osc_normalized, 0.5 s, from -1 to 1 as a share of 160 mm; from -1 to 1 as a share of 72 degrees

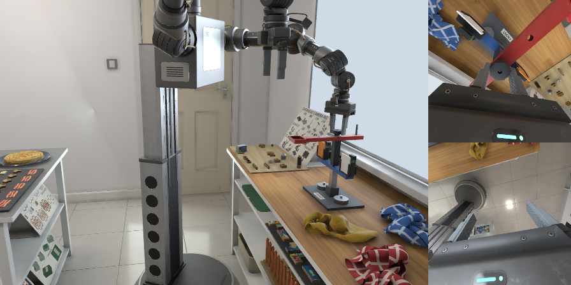R 460 -420 558, 0 0 -100, 48 -88 0, 110. L 653 74 297, 0 0 -100, -86 52 0, 41. Base. Camera 630 -1441 629, -31 92 -26, 95 32 0

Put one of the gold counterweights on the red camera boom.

[0.000, 0.000, 0.000, 0.000, 0.000, 0.000, -1.00, -0.003, 0.004, 0.000, 0.000, 0.000, 0.000, 0.08, 0.000, 0.000, 0.000]
